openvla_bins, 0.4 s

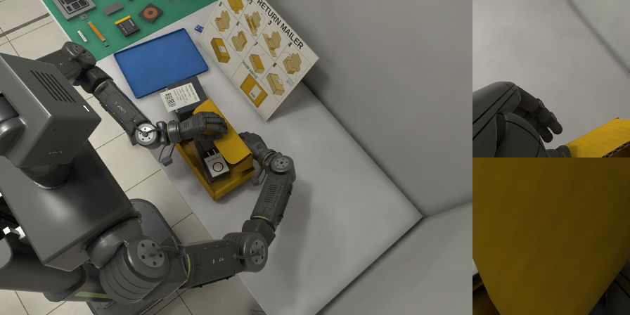R 17 -28 1240, -39 8 92, -44 -89 -11, 36, tips 12 14 104, 18 63 106, 3 63 105, -11 64 102, -23 66 92. L -41 -67 1051, 85 16 49, -50 49 71, 14, tips 14 -27 103, 18 -53 106, 3 -53 105, -11 -54 102, -23 -56 92. Base. Camera 1934, 11 -36 -93

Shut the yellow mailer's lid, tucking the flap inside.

128 128 128 128 128 128 116 128 128 128 128 128 128 128 128 128 128 128 128 128 128 128 134 125 130 100 90 140 130 126 136 128 128 124 128 128 124 128 128 124 128 128 124 128 128 128 128
